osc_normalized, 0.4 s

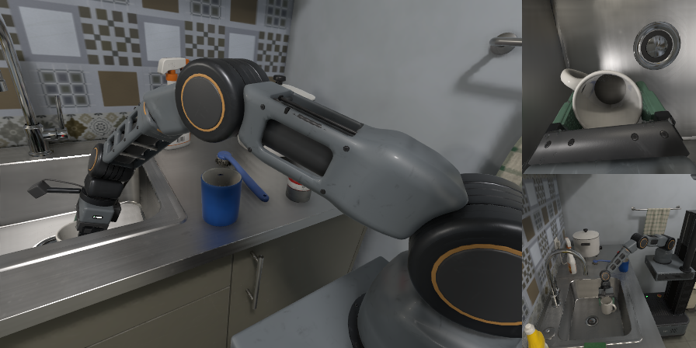R 577 358 731, -1 43 -90, 100 1 -1, 78. Camera 20 289 1155, 73 -51 -46, -53 -84 10

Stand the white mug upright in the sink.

[-0.005, 0.000, -0.082, 0.000, 0.000, 0.000, -0.45]
